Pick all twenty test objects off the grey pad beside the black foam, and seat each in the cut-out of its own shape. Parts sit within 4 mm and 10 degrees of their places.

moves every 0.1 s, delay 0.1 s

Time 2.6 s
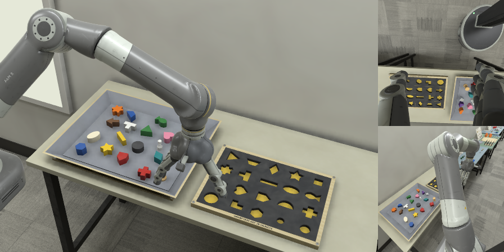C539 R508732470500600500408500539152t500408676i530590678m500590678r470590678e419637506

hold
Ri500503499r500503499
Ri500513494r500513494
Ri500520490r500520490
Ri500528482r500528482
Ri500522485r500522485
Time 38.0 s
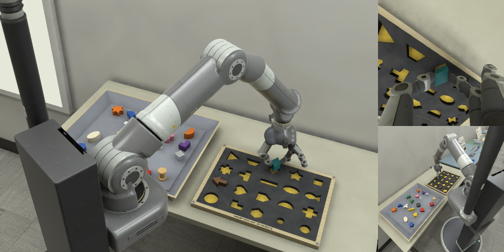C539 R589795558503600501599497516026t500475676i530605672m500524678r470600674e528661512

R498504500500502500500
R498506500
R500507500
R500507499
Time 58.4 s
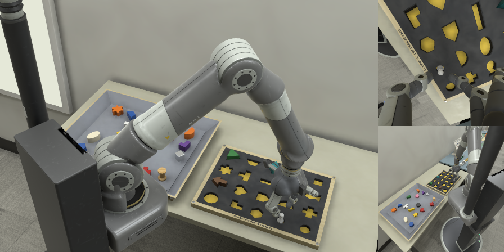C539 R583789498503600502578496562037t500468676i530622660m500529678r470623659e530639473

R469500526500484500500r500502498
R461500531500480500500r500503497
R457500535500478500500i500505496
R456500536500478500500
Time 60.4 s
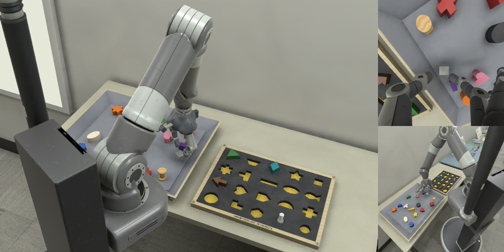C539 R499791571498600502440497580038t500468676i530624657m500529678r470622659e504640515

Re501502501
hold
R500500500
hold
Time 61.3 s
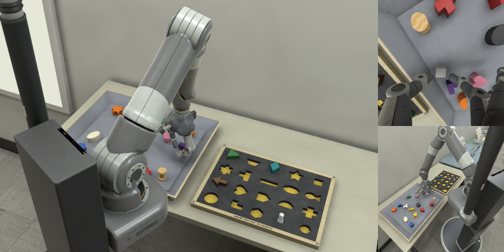C539 R498794572498600503440496580038t500468676i530624657m500529678r470622659e504642517

R500513500t500506500m500494500
R500508500t500506500m500494500
R500504500t500506500m500494500
R500501500500500500500t500506500m500494500
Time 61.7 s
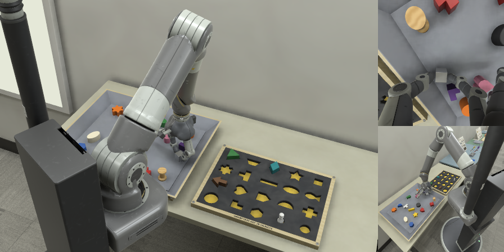C539 R498799572498600503440497580027t500473676i530624657m500524679r470624657e505645520

Rt500502499m500498499
Rt500504498i500498502m500494497r500498502
R500498500t500505497i500493506m500491496r500493506
R500494500t500505498
R501486500i500492506r500492506
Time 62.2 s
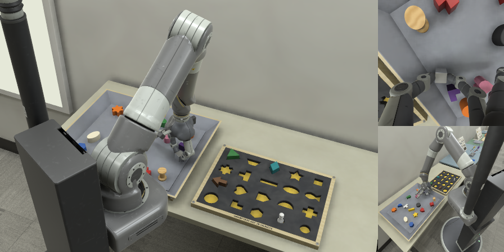C539 R498798572498600503440497580024t500475676i530621660m500522678r470621660e505644519

R503479499500501500500t500505499i500492506r500492506
R510476498500503500500i500492506m500492498r500492506
R519478496500504500500i500492505r500492505
R533486493500507501500i500493505r500492505
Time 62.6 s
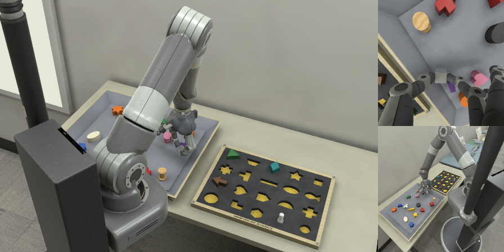C539 R501789571498600503442496581024t500475676i530612667m500522678r470612667e505638512

R546494490499511501500i500495503r500492505
R556498490499513500500i500495503r500492504
R560499489500514500500i500498501r500494503
R561500488500514500500i500498501
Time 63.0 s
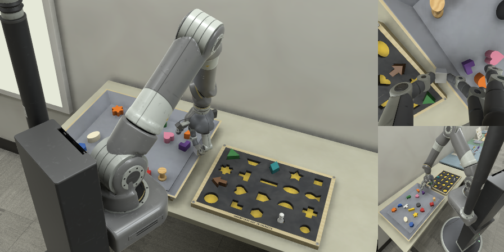C539 R522787566498600503457497590024t500475676i530605672m500522678r470602673e515639504

R562500487500514500500i500498501
R561500488500514499500
R561500488500514499500
R561500488500514500500i500498501
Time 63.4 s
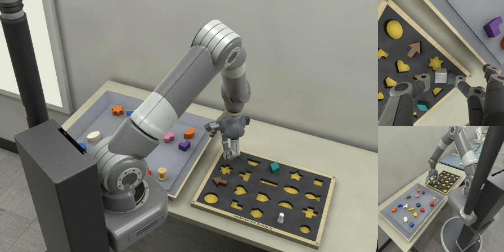C539 R550787560499600503477497597024t500475676i530603673m500522678r470600673e525644498

R561500487500514500500
R562500487500514499500
R561499488501514499500
R561499488501514499500
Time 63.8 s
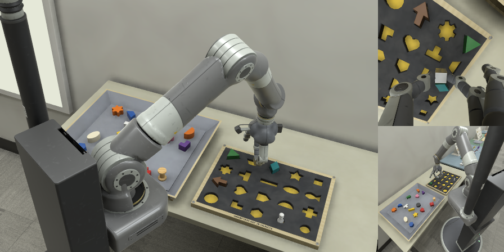C539 R577787554499600503499497600024t500475676i530601673m500522678r470600673e534652494

R561500488500514499500
R561500488500514499500
R560501488500514499500
R557502489500513499500
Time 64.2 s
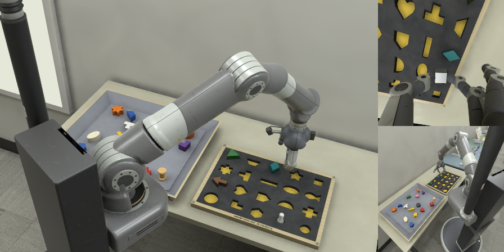C539 R605786547501600503521497598024t500475676i530601673m500522678r470600673e542665492

R550505491500512499500
R538509493500509499500
R526513495501506499500
R514515498
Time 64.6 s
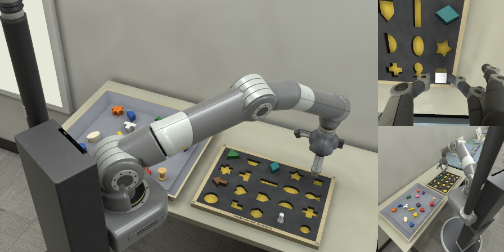C539 R625790543501600503537497593024t500475676i530601673m500522678r470600673e548682493

R505514500500501499500
R501509501
R500503500
R499501499
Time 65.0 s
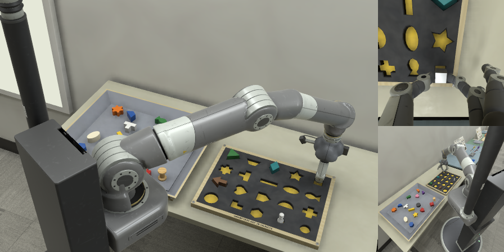C539 R627795542501600503539497592024t500475676i530601673m500522678r470600673e549686494

R500500500
R500500501
hold
hold
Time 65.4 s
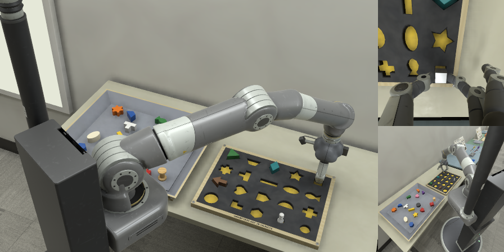C539 R627795542502600503539497592024t500475676i530601673m500522678r470600673e549686494

hold
R500502500
R500504500
R499506500
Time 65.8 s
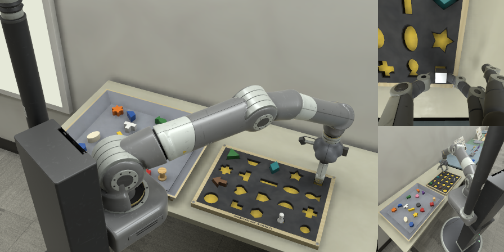C539 R627796542502600503539496592024t500475676i530601673m500522678r470600673e549686494

R499506500
R500507500
R500506500
R500505500
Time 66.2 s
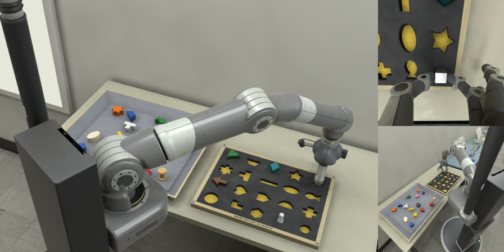C539 R627799542502600503539496592024t500475676i530601673m500522678r470600673e549688494

hold
R500501500
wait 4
R500501500t500503499m500496499
Rt500499500m500499500
Rt500498500m500501500
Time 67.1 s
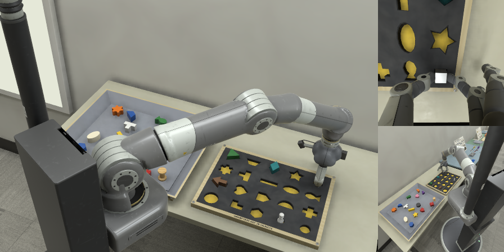C539 R627800542502600503539497592024t500475676i530601673m500523678r470600673e549689494

Rt500497500m500503500
R500499499t500495500m500504499
R499495499t500499500m500499499
R498487500t500491500i500507496m500507499r500507496
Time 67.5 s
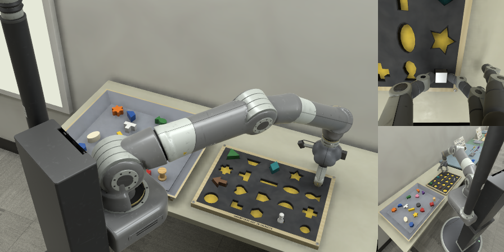C539 R627799542502600503539497592030t500472676i530601673m500526678r470600673e549688494

R495480502t500490500i500515491m500510500r500514492
R487479505500501500500i500516489r500519488
R475482508i500513490r500516489
R462489513500501501500i500506495r500511492
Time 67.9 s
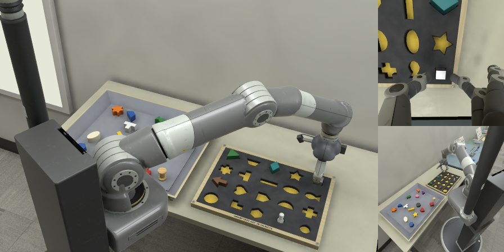C539 R623792544502600503540496592047t500464676i530616665m500534678r470616664e546676494

R451495517500502501500i500505496r500506495e484465503
R443498519r500503497e482466506
R440499519499502500500i500505496r500502498
R439500520500503500500i500505496r500503497
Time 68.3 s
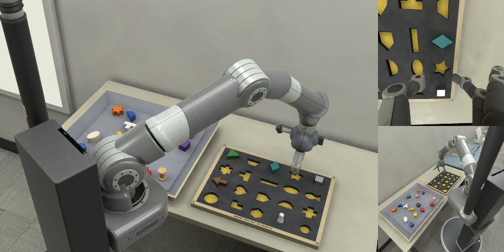C539 R600789552502600503542496591050t500462676i530618663m500535678r470622659e538661497

R439500520500503501500i500505496r500504496
R440500519i500505496
R440500520500502501500r500504496
R439500520500502501500r500503497
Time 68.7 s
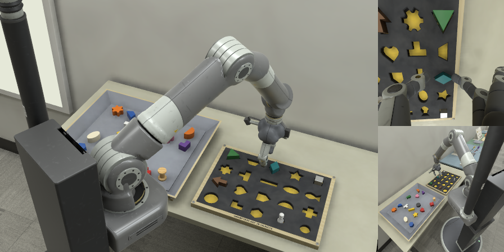C539 R573789562502600503545496589050t500462676i530623658m500535678r470622660e526651505

R439499520499502501500i500502498
R440499520500502500500
R440500520500502500500
R440500519500502501500r500503497
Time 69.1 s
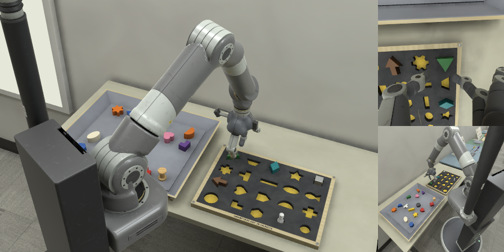C539 R546789572502600503549496587050t500462676i530623659m500535678r470621660e513645513

R440500520500502501500
R440500520500502500500
R442500519500502500500r500503497
R451501516
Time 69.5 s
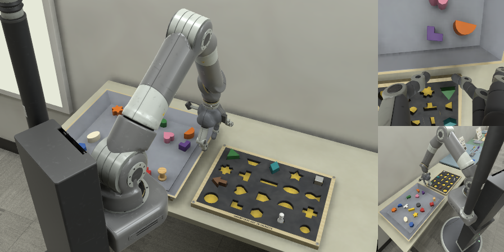C539 R520789581502600503552496586050t500462676i530623659m500535678r470620661e499642522

R461503513500501501500
R475505508r500503497
R486506504500501500500
R495505502r500503497
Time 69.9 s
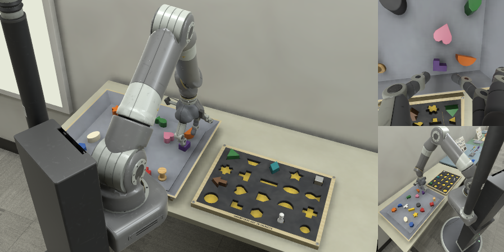C539 R505791587502600503553497585050t500462676i530623659m500535678r470618663e492643526

R499503501r500507494
hold
hold
R500500499
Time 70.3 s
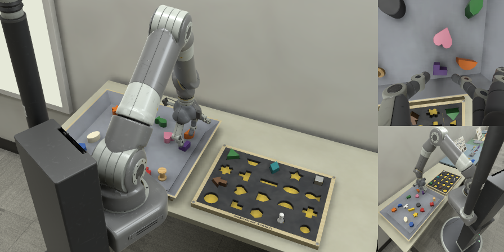C539 R504792587502600503554496584050t500462676i530623659m500535678r470623659e492644527

hold
hold
R500502499
R499506499
R499512499
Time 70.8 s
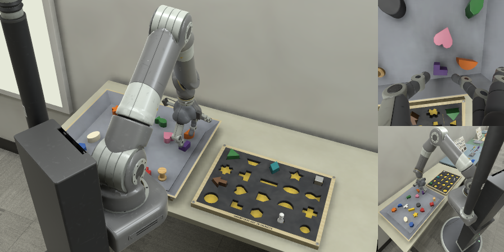C539 R504793587502600503554496584050t500462676i530623659m500535678r470625657e492645527

R500515500500501500500t500504500i500502498m500496500
R501513500t500505500m500495500
R500509500
R500504500t500505500m500495500
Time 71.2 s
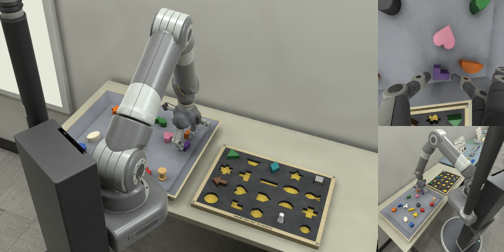C539 R504799587502600503554497584043t500465676i530622659m500532678r470625657e492648530

Rt500505500m500495500
Rt500505500
Rt500501500m500499500
R500498500t500503499i500501499m500494498r500498502
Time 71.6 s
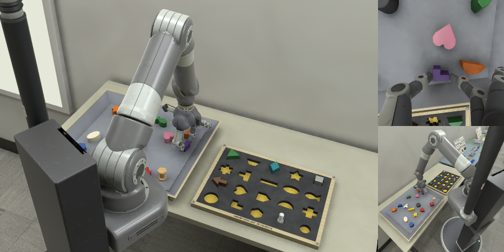C539 R504799587502600503554497584037t500469676i530622659m500529678r470625657e492648530

R500494500t500504499i500496503m500492498r500494505
R500486499t500505499i500494505m500491498r500491508
R502479497500501500500i500493505m500492498r500491507
R506476492500505500500i500496503r500492506e503483484
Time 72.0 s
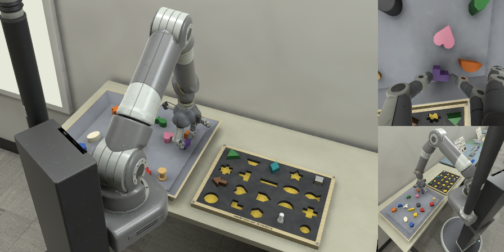C539 R504794586502600503555496584036t500469676i530614666m500528678r470617664e492644527

R510478484500509500500r500493505
R518486472500515500500i500501499r500493505
R524493462500520500500r500494504
R529498455499524501500
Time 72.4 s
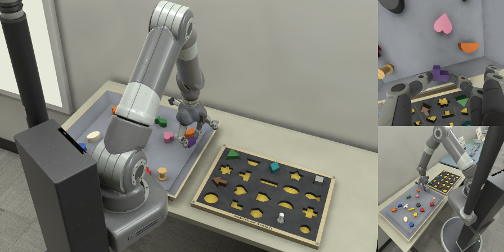C539 R511787574503600503572496569036t500469676i530608670m500528678r470609669e493636519

R533500451499527501500
R533500449500528500500i500504497r500497501
R533499448500528500500
R533500449499527500500i500504497r500497502
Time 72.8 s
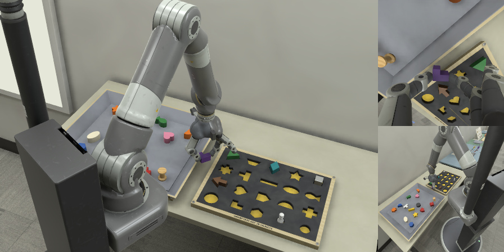C539 R525787551503600502594496533036t500469676i530607671m500528678r470605671e497631510

R533500449499527500500r500495502
R532500450500528500500
R532500450500527500500
R531502453499525500500
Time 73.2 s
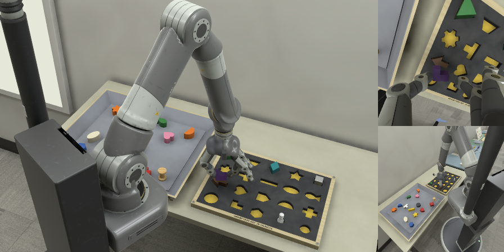C539 R539787528503600500599497490036t500469676i530606672m500528678r470600674e504629501

R527505458499523500500
R520509468499517499500
R514513478500511499500
R508515489500506500500
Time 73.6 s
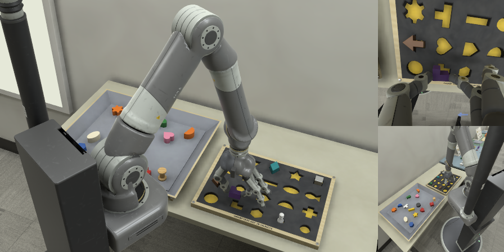C539 R548791513503600499593497464036t500469676i530606672m500528678r470600673e511631496

R503514496
R501509500
R499504500
R500501500500500499500
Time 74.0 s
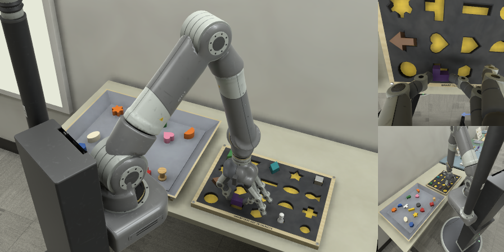C539 R549795512503600499592497462036t500469676i530606672m500528678r470600673e514634498

hold
hold
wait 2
R499502500500501500500
R499504499
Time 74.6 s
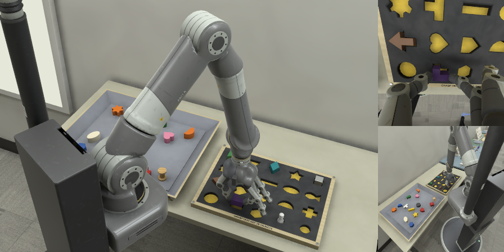C539 R549795512504600499592496462036t500469676i530606672m500528678r470600673e514634498

R500505499
R500506500
R500507500
R500507500
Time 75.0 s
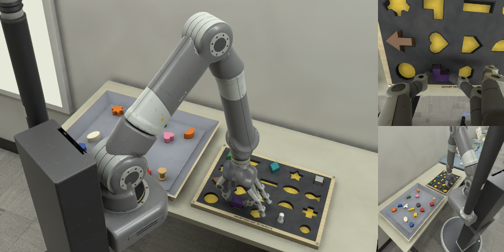C539 R549798512503600499592496461036t500469676i530606672m500528678r470600673e516636499

R500504500
R499502500
hold
hold
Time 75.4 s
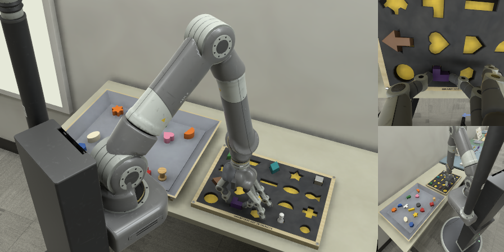C539 R549800512503600499592496461035t500469676i530606672m500528678r470600673e517637500

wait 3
R500501500t500503499i500503498m500496499
Rt500499500i500501500m500499500
Rt500498500m500501500
Rt500497500m500502500
R500499500t500495500i500499500m500503500
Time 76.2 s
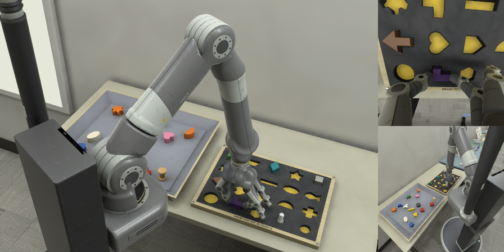C539 R549800512503600499592496461038t500469676i530606672m500530678r470600673e517637499

R499495500t500494500i500505497m500504499r500507496
R498487500i500512492m500504500r500514492
R496481502i500514490r500515491
R489479506t500499500i500508494m500501500r500513491
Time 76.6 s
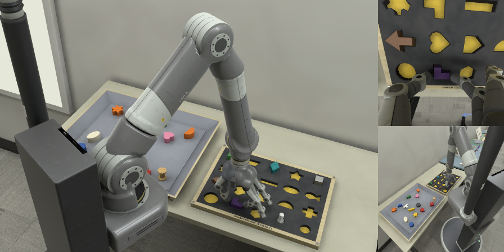C539 R548796512504600499592496461047t500464676i530613667m500534678r470608669e513633498

R479482510i500505496r500511492
R467489516500499500500i500505495r500509494
R458496521500498501500i500505495r500506495
R452499524500498501500i500505496r500503497
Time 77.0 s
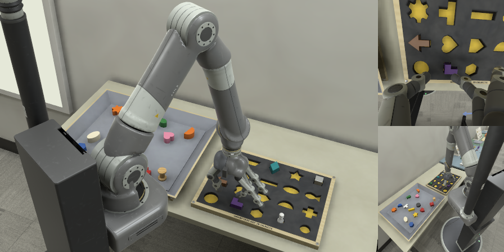C539 R537789518504600499592496462048t500463676i530619662m500534678r470622659e501628501

R449500526500498500500r500502498
R447500526500498500500
R447500525500498500500i500505496
R448500525500498500500
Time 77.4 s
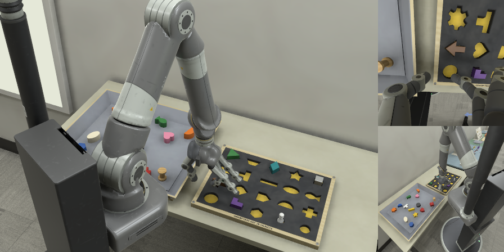C539 R514789530504600499593496465048t500463676i530622660m500534678r470625657e485627510

R448500525500498501500i500502498
R447500525500498501500
R448500526500498500500e465502509
R448500526500498500500e466503507
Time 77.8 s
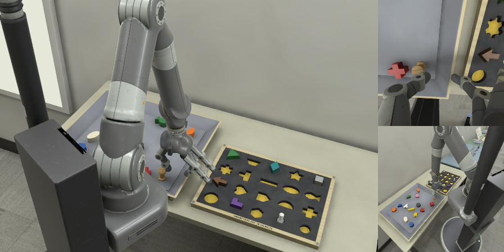C539 R491789542504600499594496467048t500463676i530624657m500534678r470625657e468627516

R448500525500498501500e465504506
R448500526500498501500
R448500525500498501500
R449500524501497501500
